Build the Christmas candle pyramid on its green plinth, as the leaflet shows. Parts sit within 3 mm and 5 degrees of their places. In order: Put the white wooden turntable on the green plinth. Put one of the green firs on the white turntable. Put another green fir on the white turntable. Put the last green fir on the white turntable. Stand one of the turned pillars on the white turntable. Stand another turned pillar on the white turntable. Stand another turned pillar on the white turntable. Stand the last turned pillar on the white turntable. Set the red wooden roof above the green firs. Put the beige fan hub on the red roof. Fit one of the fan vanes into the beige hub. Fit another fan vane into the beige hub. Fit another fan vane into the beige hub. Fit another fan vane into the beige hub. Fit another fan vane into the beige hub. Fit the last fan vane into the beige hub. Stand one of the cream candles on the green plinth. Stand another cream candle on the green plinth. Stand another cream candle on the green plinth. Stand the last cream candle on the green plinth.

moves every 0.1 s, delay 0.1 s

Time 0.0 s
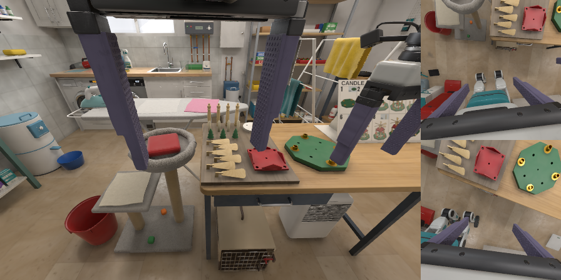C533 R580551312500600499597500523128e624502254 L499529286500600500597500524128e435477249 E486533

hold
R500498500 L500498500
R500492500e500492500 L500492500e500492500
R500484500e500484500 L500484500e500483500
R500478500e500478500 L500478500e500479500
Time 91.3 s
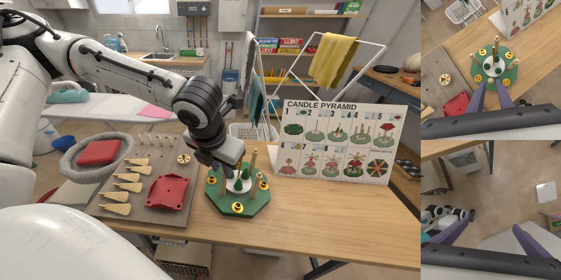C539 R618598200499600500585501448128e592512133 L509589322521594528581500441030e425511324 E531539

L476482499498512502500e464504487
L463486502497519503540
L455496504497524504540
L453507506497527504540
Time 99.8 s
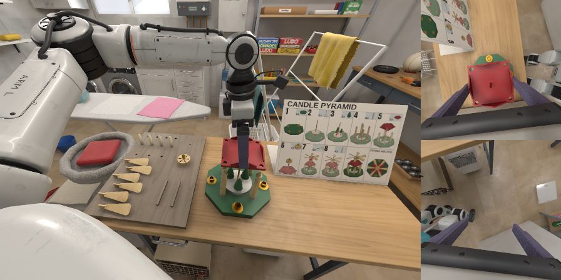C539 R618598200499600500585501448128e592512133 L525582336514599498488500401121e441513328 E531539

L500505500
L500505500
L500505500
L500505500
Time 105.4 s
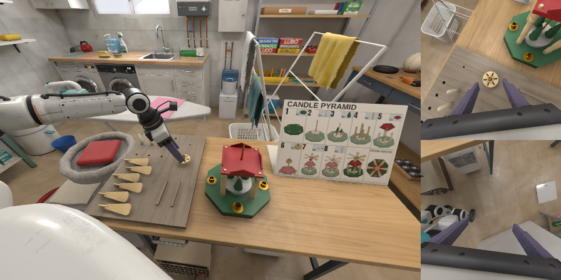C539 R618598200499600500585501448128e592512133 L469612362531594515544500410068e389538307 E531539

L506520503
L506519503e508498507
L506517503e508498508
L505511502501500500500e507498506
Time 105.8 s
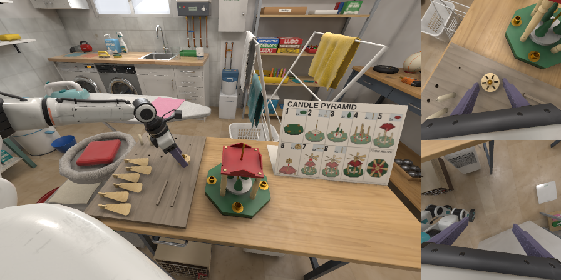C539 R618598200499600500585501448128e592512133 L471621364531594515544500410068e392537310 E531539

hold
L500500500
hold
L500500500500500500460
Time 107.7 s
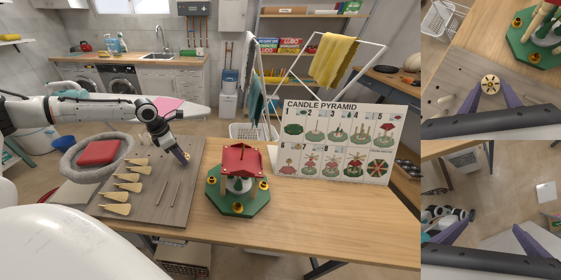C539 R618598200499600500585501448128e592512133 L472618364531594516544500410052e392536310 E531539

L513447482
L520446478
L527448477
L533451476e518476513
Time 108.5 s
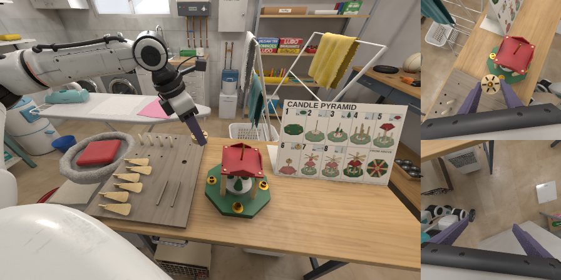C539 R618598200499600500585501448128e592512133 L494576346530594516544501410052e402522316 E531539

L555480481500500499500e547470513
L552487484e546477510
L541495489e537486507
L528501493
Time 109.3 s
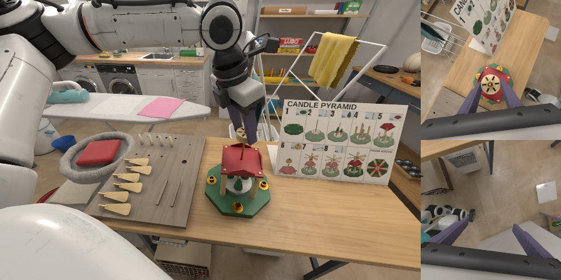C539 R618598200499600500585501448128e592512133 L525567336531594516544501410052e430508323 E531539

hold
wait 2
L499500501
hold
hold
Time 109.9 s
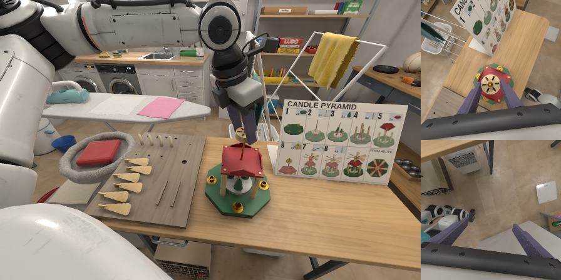C539 R618598200499600500585501448128e592512133 L525567336531594516544500410052e429508323 E531539

hold
L500501499
L501503498
L501505499
L500505499
L500505500
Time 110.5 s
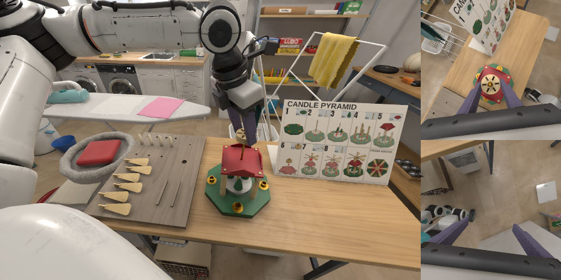C539 R618598200499600500585501448128e592512133 L525568336531594516544501410052e429508324 E531539

L500505500
L500505500
L500505500
L500505500
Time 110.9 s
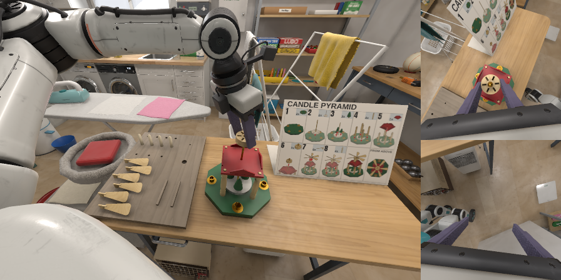C539 R618598200499600500585501448128e592512133 L525570335531594516544500410052e429509324 E531539

L500505500
L500505500
L500505500
L499504500
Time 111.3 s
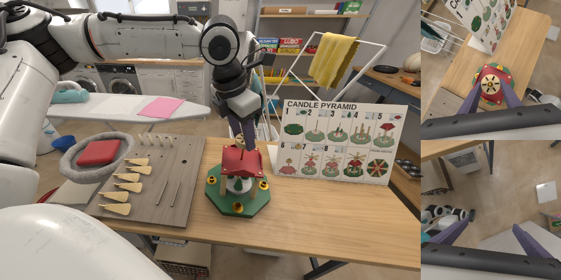C539 R618598200499600500585501448128e592512133 L525573336531594516544501410052e429510325 E531539

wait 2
L500501500
hold
L500501500500500500515
hold
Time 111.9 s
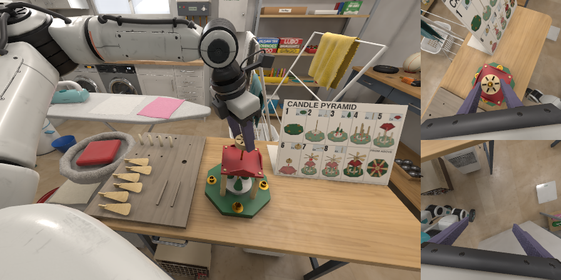C539 R618598200499600500585501448128e592512133 L525573336531594516544500410052e429510325 E531539

hold
hold
hold
hold
hold
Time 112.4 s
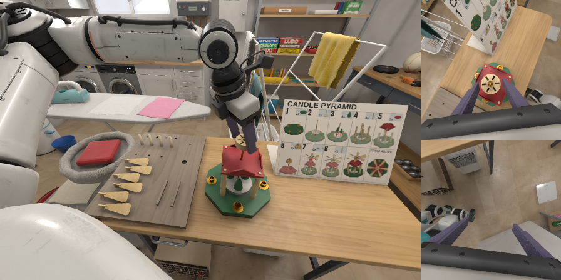C539 R618598200499600500585501448128e592512133 L525574336531594516544500410067e429511325 E531539

hold
L497491498
L494482497
L491478496500498500500
L487477497500496500500e489490492
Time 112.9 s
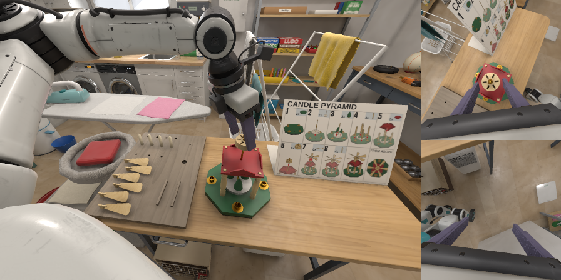C539 R618598200499600500585501448128e592512133 L523569335531594516545500411067e428510324 E531539

L474476498500489499500
L460476500500480499500
L449482504501474499500
L444491507501471499460
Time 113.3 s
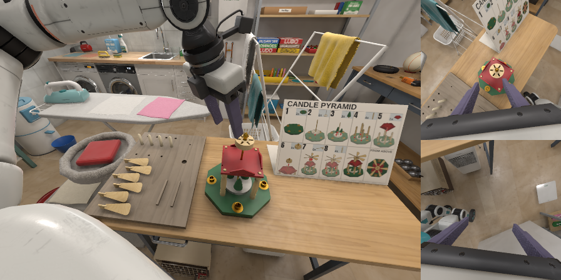C539 R618598200499600500585501448128e592512133 L510558334528593523563500423067e418507319 E531539

L443500510501469500460e465509484
L445506512501469500460
L449511512501469500500
L451515513501468500460
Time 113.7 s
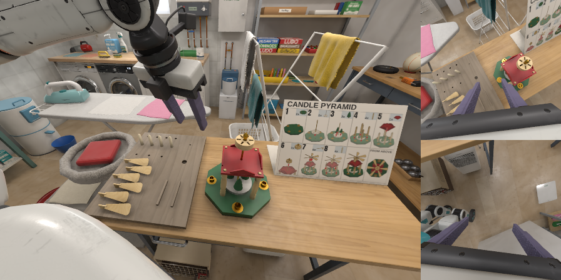C539 R618598200499600500585501448128e592512133 L486559338517592535591499459051e402512312 E531539

L453518514501468501476
L455520513502469501500
L456521512502469501500
L457522512502469501500e490513494
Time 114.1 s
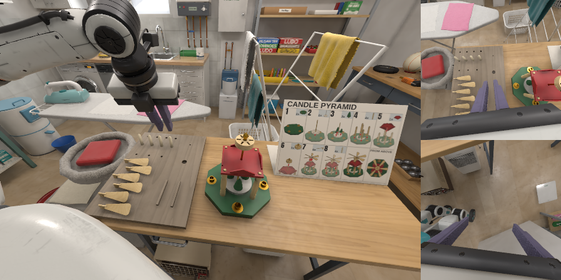C539 R618598200499600500585501448128e592512133 L465567344498591541600500505016e394520309 E531539

L459524513501469501500
L460525513501469501500
L460527512502469502500
L461528512502469502500
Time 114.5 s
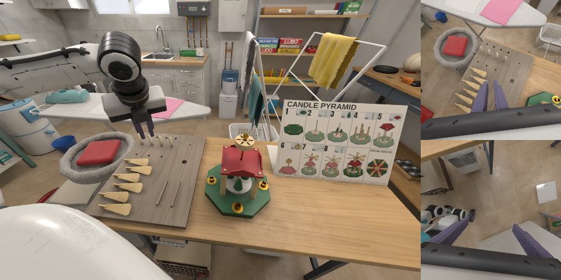C539 R618599200499600500585501448128e592512133 L447578350478590537586500551016e390527307 E531539

L461529513502469501500
L461531513502469501500
L461535513501470502500
L461538514501470502500
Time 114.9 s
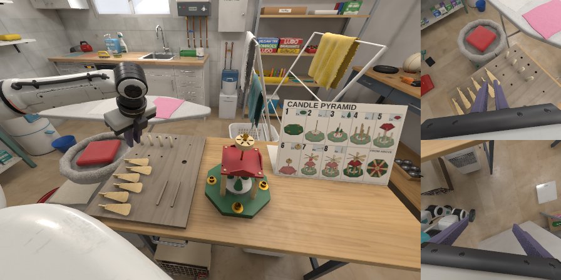C539 R618598200499600500585501448128e592512133 L430591355461589524553500585016e388533306 E531539

L462539515501472502500
L465538514501476501500
L474530512501484501500
L484521509501492500500e500507502
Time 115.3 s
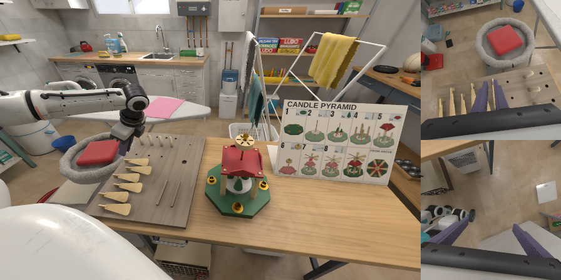C539 R618598200499600500585501448128e592512133 L413608361453588507515501599016e390535307 E531539

L493510505
hold
hold
L501500500
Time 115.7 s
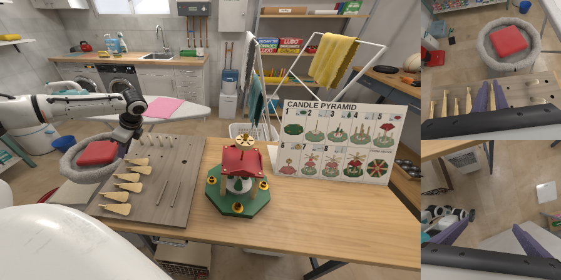C539 R618598200499600500585501448128e592512133 L410612363452588506511500599016e390537308 E531539

hold
hold
L500508500
L500515501
L500517501
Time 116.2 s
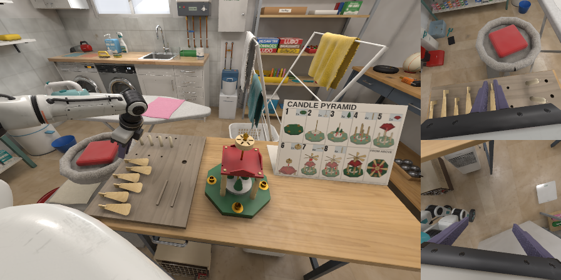C539 R618598200499600500585501448128e592512133 L410613363453588506512500599016e390537308 E531539

L500516500
L500509500
L500503500
hold
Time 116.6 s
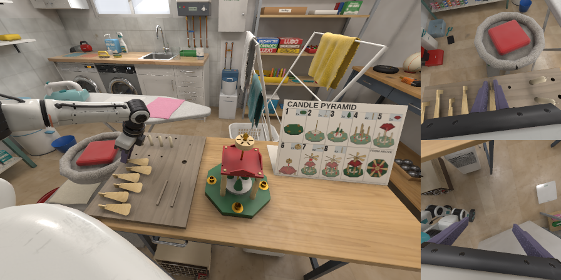C539 R618598200499600500585501448128e592512133 L410619363452588506512500599016e391537309 E531539

L500500500500501500484
hold
L500500500500500500500
hold
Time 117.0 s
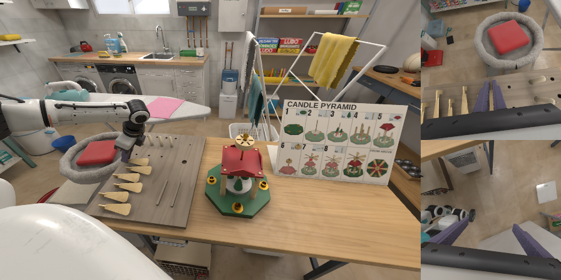C539 R618598200499600500585501448128e592512133 L410620363452588506513500599003e391537309 E531539

hold
hold
L500490500
L501479500501502500500
L507467500501508500500
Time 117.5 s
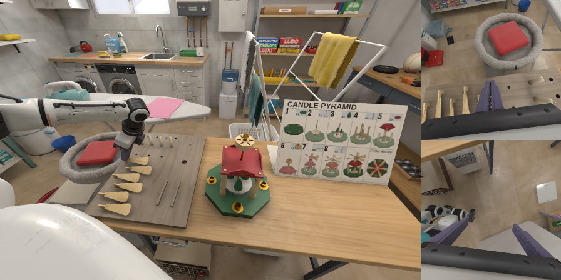C539 R618598200499600500585501448128e592512133 L410617363452588507513500599003e391537309 E531539

L514459499501515500500
L526455497502521499500
L537456494503525499500
L544460492503527499500
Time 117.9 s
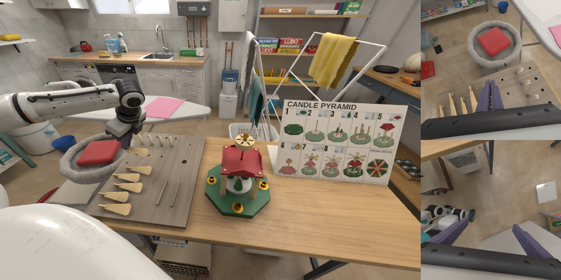C539 R618598200499600500585501448128e592512133 L419599362458588522538496592003e387537304 E531539

L548466491502529498500
L550471491502529498500
L551475490502529497500
L551477489502530497500
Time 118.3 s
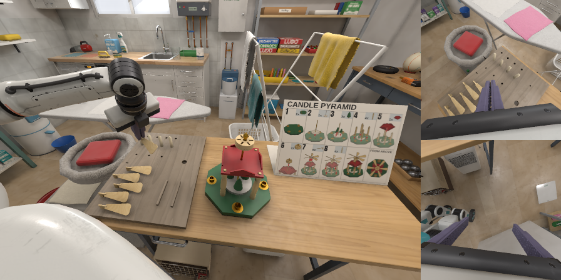C539 R618598200499600500585501448128e592512133 L440584358473587541573491567003e388535305 E531539

L551479488501530497500
L552481488501529496500
L553482487500529496500e507487506
L553483485500530496500
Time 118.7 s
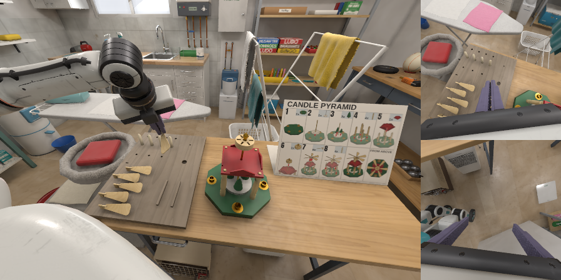C539 R618598200499600500585501448128e592512133 L463575353498587549595486529003e391531308 E531539

L554483484500530495500
L556484483500529495500
L557484482499529496500
L559485480498529496500e521484513
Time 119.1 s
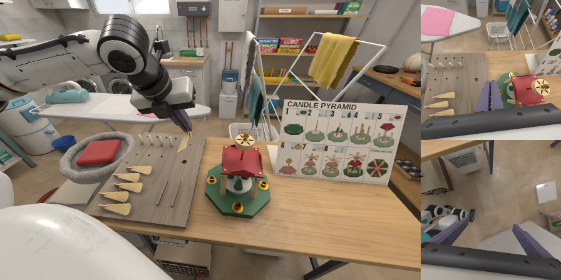C539 R618598200499600500585501448128e592512133 L487567345524586544597480485003e396526312 E531539

L559486480498528496500e525482513
L557487480499524496500
L552489481499520496500
L539492486499513497500
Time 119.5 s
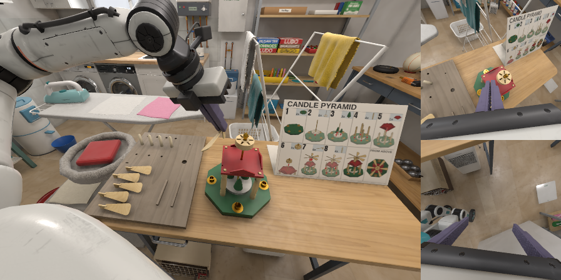C539 R618598200499600500585501448128e592512133 L512561337543585529583476449003e407518318 E531539

L526495491499507499500
L513498496
L504500499
L500500500500500499500
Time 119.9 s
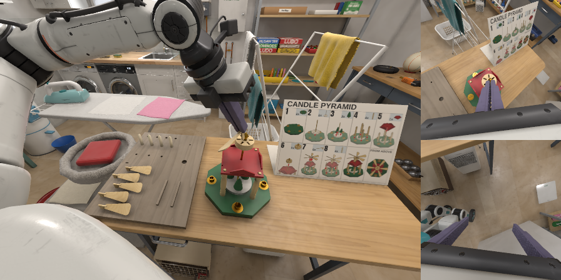C539 R618598200499600500585501448128e591512133 L522559333547585524577474442003e416515322 E531539

hold
hold
L499502501499500500500
L499504501498500500500
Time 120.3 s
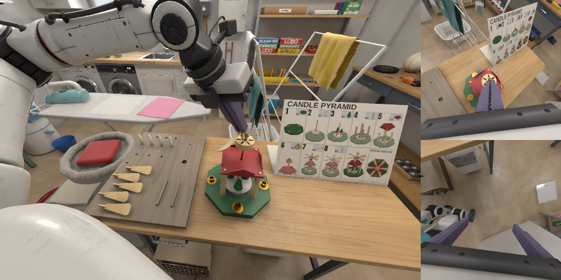C539 R618598200499600500585501448128e592512133 L522559333547585524577473442003e416515322 E531539

L499505500
L500504500
L500504500500500499500
L500504500
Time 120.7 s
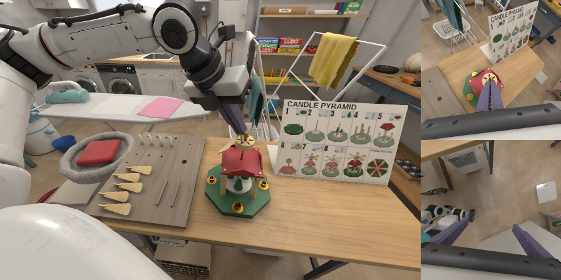C539 R618598200499600500585501448128e592512133 L521561333548585522577472442003e415516322 E531539

L499504500
L499504501500500501500
L500502500503500504500
L501501499505500507500
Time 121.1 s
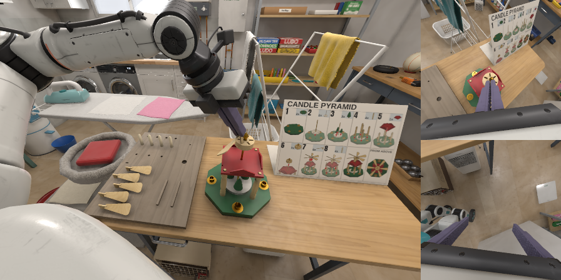C539 R618598200499600500585501448128e592512133 L521563333547585523577473442003e415517322 E531539

L502500498506500508500e518485502
L503501498506500508500
L503501498506500508500
L502502499506500507500
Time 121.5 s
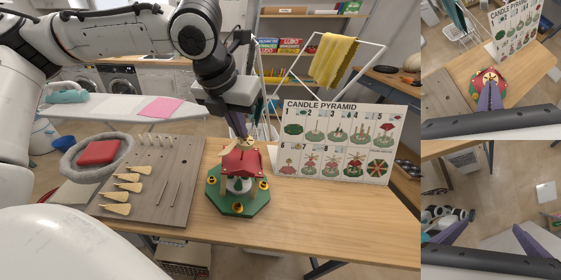C539 R618598200499600500585501448128e592512133 L522563333537588530579488440003e422512323 E531539

L502503499505500506500
L501503499503500504500
L500504500
L500505500
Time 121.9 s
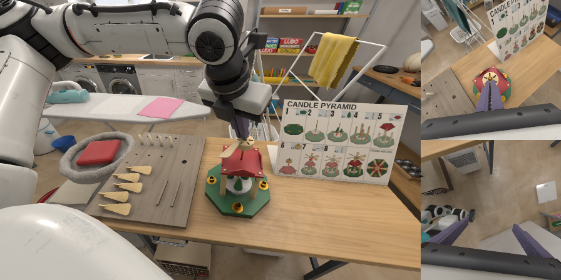C539 R618598200499600500585501448128e592512133 L523564332530588536580498440003e429508324 E531539

L500505500
hold
hold
L500500500500500500511
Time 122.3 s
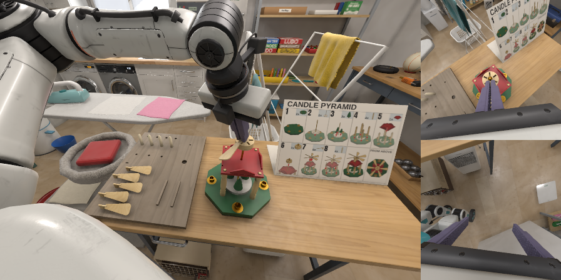C539 R618598200499600500585501448128e592512133 L523566332530588536580497440003e429509324 E531539

hold
hold
hold
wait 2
L497492496
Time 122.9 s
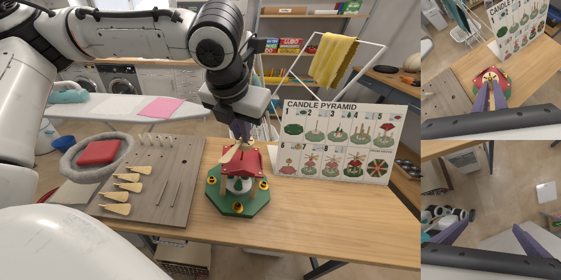C539 R618598200499600500585501448128e592512133 L523566332530588536580497440014e429509324 E531539

L493484493
L487480494500496500500e491490493
L479481497500492500500e487490491
L462486502500485500500e477496490
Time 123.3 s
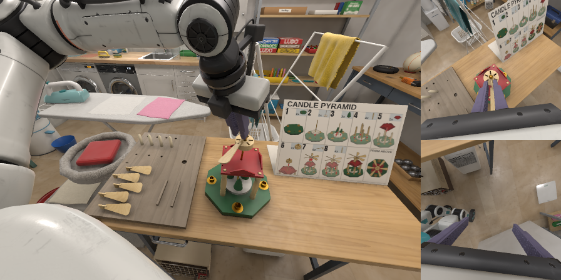C539 R618598200499600500585501448128e592512133 L520560330529588537581497441014e427506322 E531539

L447493508500478500503e469503489
L440502512500473501500e467507489
L439509513500470501500e470511490
L441514514500469501500e474514492
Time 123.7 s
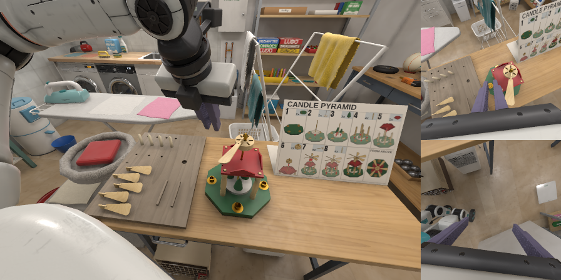C539 R618598200499600500585501448128e592512133 L499557333517588544595497468014e414507317 E531539

L444518514500469501500e478516493
L447522513500469501500e482516494
L449524512500468502500
L451525512500468502500
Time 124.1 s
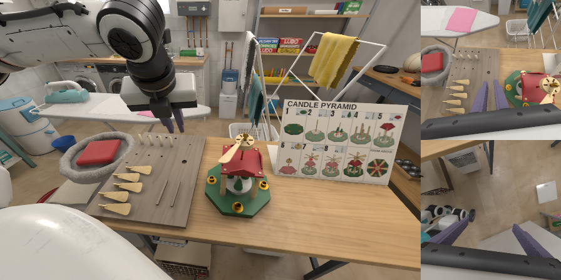C539 R618598200499600500585501448128e592512133 L474564338496588547599497514017e403514314 E531539

L453527511500469501500
L454529510500469501500
L455531510500469501500
L456533510500470501500
